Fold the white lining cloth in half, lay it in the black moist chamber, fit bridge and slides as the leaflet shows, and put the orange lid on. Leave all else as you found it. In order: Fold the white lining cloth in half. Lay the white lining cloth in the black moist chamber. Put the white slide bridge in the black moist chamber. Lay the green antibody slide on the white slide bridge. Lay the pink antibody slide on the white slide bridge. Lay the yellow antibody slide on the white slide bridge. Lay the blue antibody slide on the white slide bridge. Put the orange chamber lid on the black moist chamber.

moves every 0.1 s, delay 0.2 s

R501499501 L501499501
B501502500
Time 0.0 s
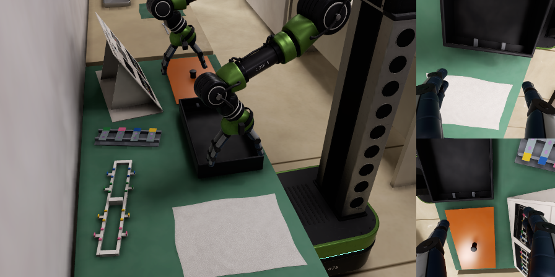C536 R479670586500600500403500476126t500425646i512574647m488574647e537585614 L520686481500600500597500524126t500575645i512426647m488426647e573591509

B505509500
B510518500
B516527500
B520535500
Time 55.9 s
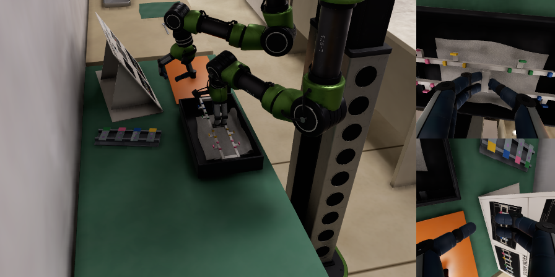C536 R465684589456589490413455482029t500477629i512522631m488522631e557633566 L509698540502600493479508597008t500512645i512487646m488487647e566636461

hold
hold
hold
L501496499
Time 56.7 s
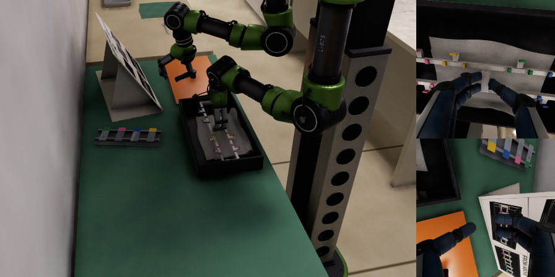C536 R465684589456589490413455482029t500477629i512522631m488522631e557634566 L509701540502600493479508597008t500512645i512487646m488487647e566636461

L501482500
L501487500
L501491499
hold
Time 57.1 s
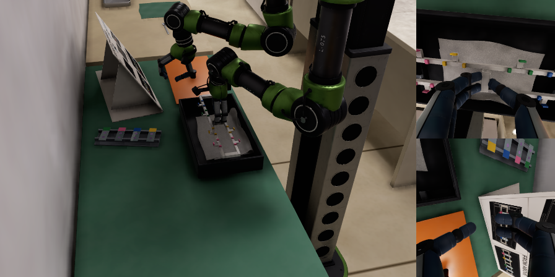C536 R465684589456589490413455482029t500477629i512522631m488522631e557633566 L509694540502600493479507597008t500512645i512487646m488487647e567636461

hold
hold
L501499500
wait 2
L500506500500501500500
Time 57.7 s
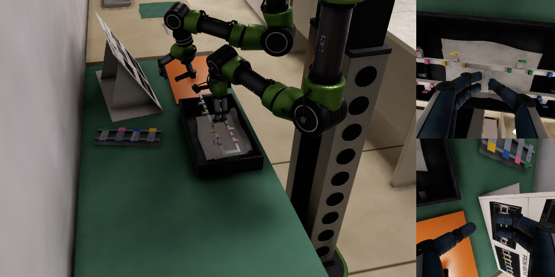C536 R465684589456589490413455482029t500477629i512522631m488522631e557633566 L509692540502600493479507597008t500512645i512487646m488487647e567636461

L500514500501501501500
L500521500
L501523500
L501521500
L501517500
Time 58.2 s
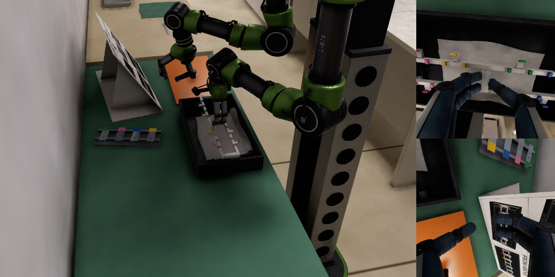C536 R465684589456589490413455482029t500477629i512522631m488522631e557633566 L508696540502600493480507598008t500512645i512487646m488487647e567636461

L501510500
hold
L501501499
hold
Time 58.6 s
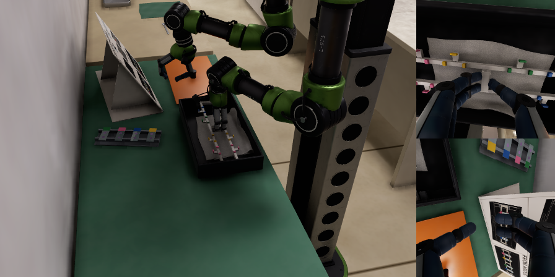C536 R465684589456589490413455482029t500477629i512522631m488522631e557633566 L508702540502600494480507598008t500512645i512487646m488487647e566636461

hold
Lt500492497i500507497m500507498
Lt500500499i500501500m500501500
Lt500501500i500499500m500499500
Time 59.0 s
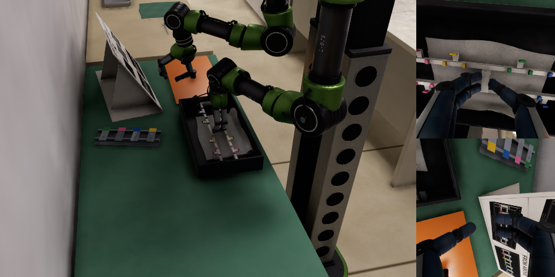C536 R465684589456589490413455482029t500477629i512522631m488522631e557633566 L509702540502600494480506598008t500512645i512487646m488487647e566636461

Lt500502500i500497500m500497500
Lt500503500i500496500m500496500
Lt500507500i500493500m500494500
Lt500507500i500496500
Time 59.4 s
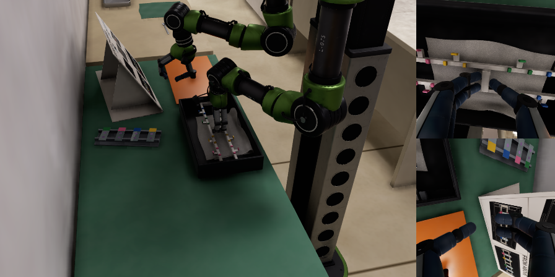C536 R465684589456589490413455482029t500477629i512522631m488522631e557633566 L509702540502600494480506598013t500515645i512485646m488485647e566636461

hold
Lt500502500
hold
L500497500i500499500
L500492500
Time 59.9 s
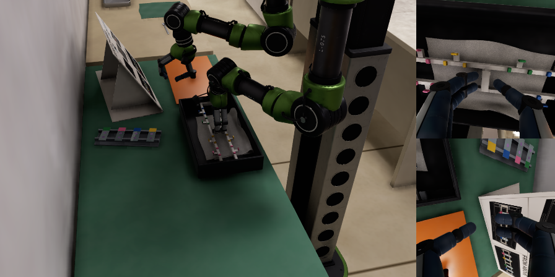C536 R465684589456589490413455482029t500477629i512522631m488522631e557633566 L509702540502600494480506598025t500522645i512480646m488479647e566636461

L500484500
L501478500
L501475500
L501475500
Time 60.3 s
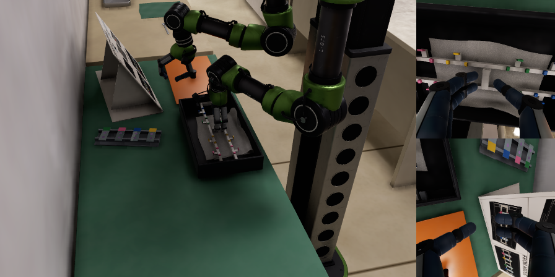C536 R465684589456589490413455482029t500477629i512522631m488522631e557633566 L508699540501600494480506598026t500522645i512479646m488479647e567636461

L501480499
hold
hold
L501498500
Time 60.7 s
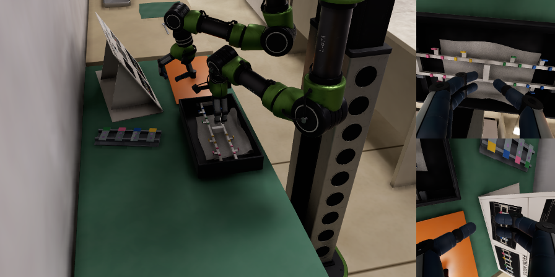C536 R465684589456589490413455482029t500477629i512522631m488522631e557633566 L508692540501600494480506598026t500522645i512479646m488479647e567636461

hold
hold
R498499493501494500500 L496499489
R494499486501487501500 L490499477
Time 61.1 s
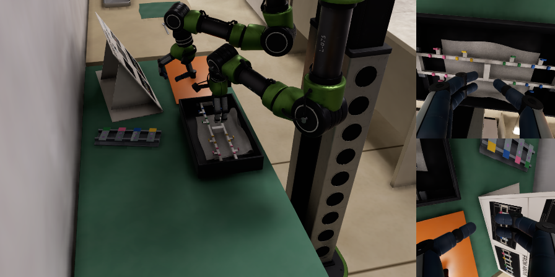C536 R465684589456589490413455482029t500477629i512522631m488522631e557633566 L508691540502600494480506598026t500522645i512479646m488479647e567636461

R489499477502477500500 L483498460501500500500
R485500470503470499500 L477497448
R481499464504464498500 L472497437
R479499460504460497500 L469496431501500501500
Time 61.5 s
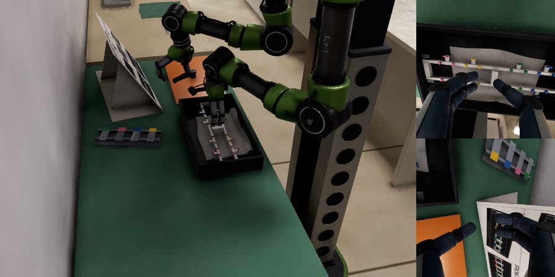C536 R463684584458589484417455467029t500477629i512522631m488522631e556634567 L505691532502600494480506598026t500522645i512479646m488479647e569635459

R478499458504459496500 L468496428502500501500
R478499458505459495500 L467496427
R478499457505459494500 L467496427501500501500
R478499456506459493500 L467496427501500501500
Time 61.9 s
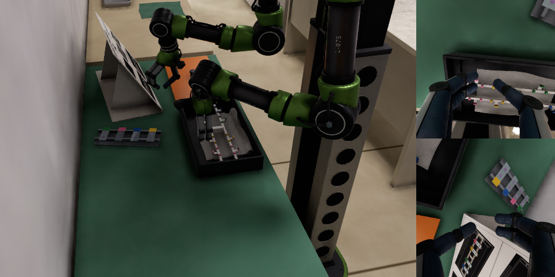C536 R456684571471592473438460432029t500477629i512522631m488522631e549635571 L495690510501600497480503598026t500522645i512479646m488479647e576635458

R477499456506459494500 L469496429
R477499456506459496500 L470496433
R476499458506458499500 L474497441500500501500
R474499460506458500500 L478497449
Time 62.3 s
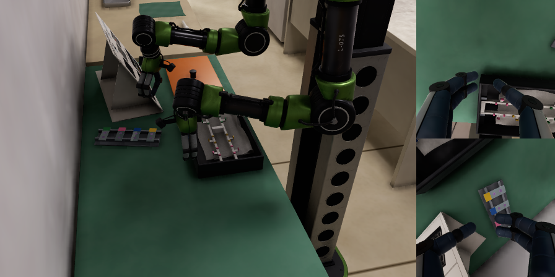C536 R449684556492595471474469409029t500477629i512522631m488522631e536636572 L484688487501600499479501598026t500522645i512479646m488479647e574635464

R470499463505458501500 L483498460500500500500
R466499466505459501500 L487497470
R463499470505459502500 L492498482
R460499474505459503500
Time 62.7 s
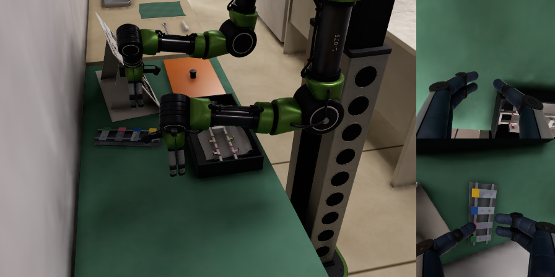C536 R441684543506597476519476405029t500477629i512522631m488522631e524635568 L477688470500600500480500598026t500522645i512479646m488479647e567636465

R458501479505459504500
R457504484504458505500
R458512492504458506500 L501499500
R461519499503459506500
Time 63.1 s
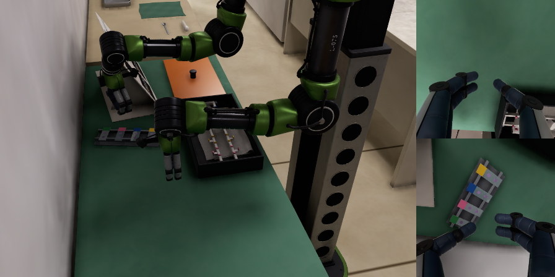C536 R427685535512598487561482423029t500477629i512522631m488522631e513632562 L475687467500600500479500598026t500522645i512479646m488479647e564636465

R469527507503460506500
R478531513502462506500
R486531516501466506500
R492528516500471506500
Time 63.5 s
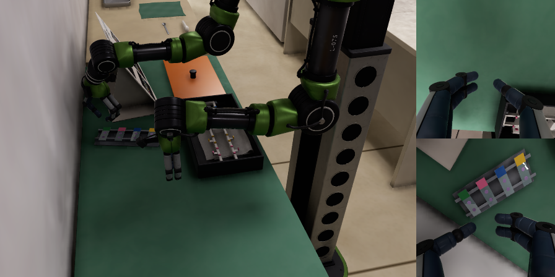C536 R415691534511599496590488459029t500477629i512522631m488522631e506630560 L475687467500600500479500598026t500522645i512479646m488479647e564636465

R496522514499478505500
R499517510499484504500
R500510507500490502500
R500505503500494501500
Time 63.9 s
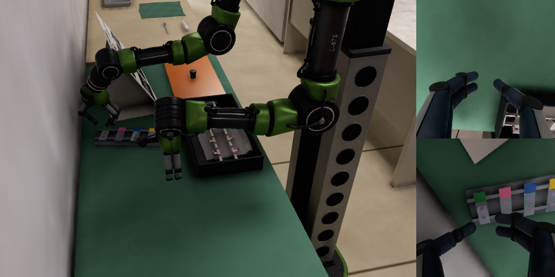C536 R412699539507600500599493488029t500477629i512522631m488522631e507630562 L475687467500600500479500598026t500522645i512479646m488479647e564636465

R500502502
hold
hold
hold
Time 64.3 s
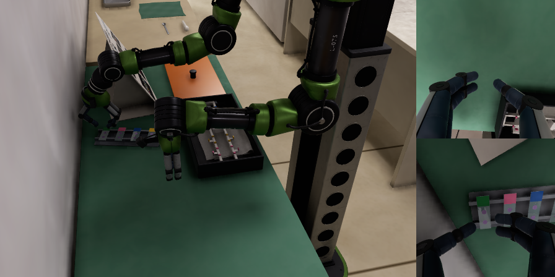C536 R411702540505600500600495497029t500477629i512522631m488522631e508631563 L475687467500600500479500598026t500522645i512479646m488479647e564636465

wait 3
R501499501
hold
L501499501
hold
hold
R501507501
R501514502500501501500
R501520502
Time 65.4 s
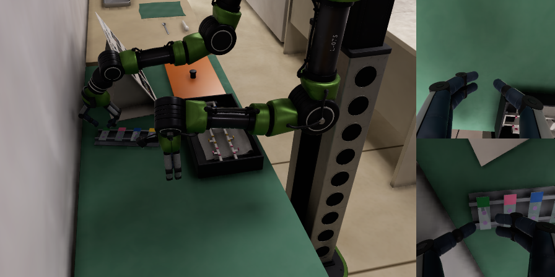C536 R411702541505600500600495497029t500477629i512522631m488522631e508631564 L475687467500600500479500598026t500522645i512479646m488479647e564636465

R500521501
R501518501
R501514501
R501509501
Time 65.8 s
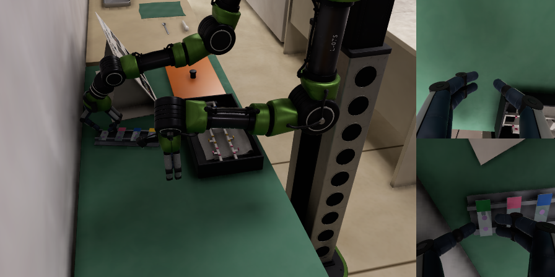C536 R411708541505600500600495496029t500477629i512522631m488522631e507630563 L475687467500600500479500598026t500522645i512479646m488479647e564636465

R501504500
hold
Rt500504500i500496500m500496500
Rt500505500i500495500m500495500
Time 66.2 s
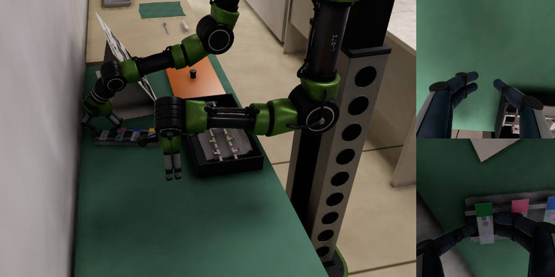C536 R411712541505600500600495496029t500477629i512522631m488522631e506630563 L475687467500600500479500598026t500522645i512479646m488479647e564636465

Rt500505500i500495500m500495500
Rt500505500i500495500m500495500
Rt500501499i500499499m500499499
Rt500503498i500498498m500498498
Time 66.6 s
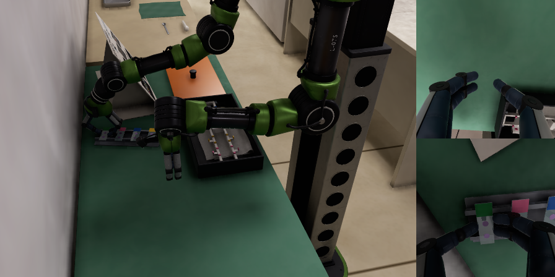C536 R411712541505600500600495496021t500480630i512519631m488519631e506630563 L475687467500600500479500598026t500522645i512479646m488479647e564636465

L500500500
Rt500504498i500497499m500497499
R501498500t500503499
hold
R501498500
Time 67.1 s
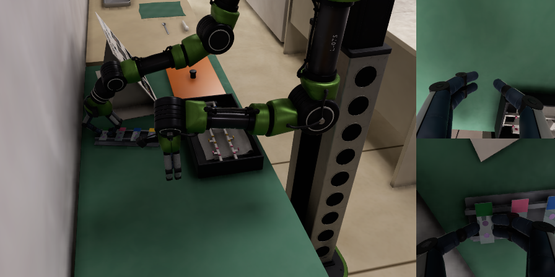C536 R411712541505600500600495496017t500483628i512517630m488517630e506630563 L475687467500600500479500598026t500522645i512479646m488479647e564636465

R501497500
R501497501t500502499
R501496501i500498500m500498500
R500493501
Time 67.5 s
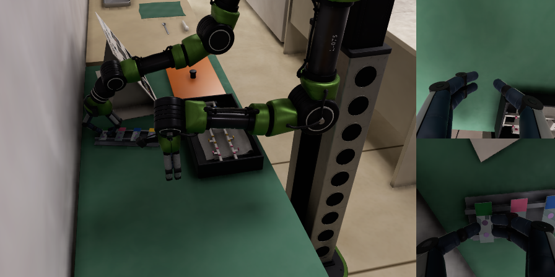C536 R411711541505600500600495496015t500484628i512516630m488516630e506630563 L475687467500600500479500598026t500522645i512479646m488479647e564636465

R500487500
R500481500t500502500i500498499m500498499
R501478500
R501477500
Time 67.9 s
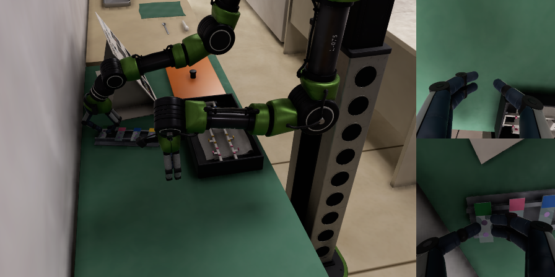C536 R411709541505600500600495496014t500484628i512515630m488515630e507630563 L475687467500600500479500598026t500522645i512479646m488479647e564636465

R501484500
R501491500
hold
hold
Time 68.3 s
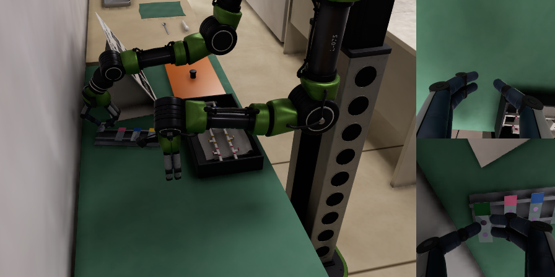C536 R411702541504600500600496496013t500485628i512515630m488515630e508631564 L475687467500600500479500598026t500522645i512479646m488479647e564636465

hold
R505487501500505500500
R513476502500511501500
R534475504500518501500
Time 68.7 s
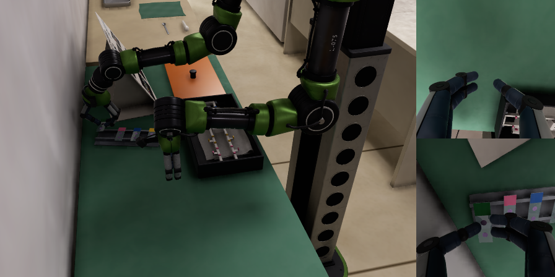C536 R411702541505600500600495496013t500485629i512515630m488515630e508631564 L475687467500600500479500598026t500522645i512479646m488479647e564636465

R556481506500524502500
R574490508501528502500
R583495509501531502500
R587498510501532502500
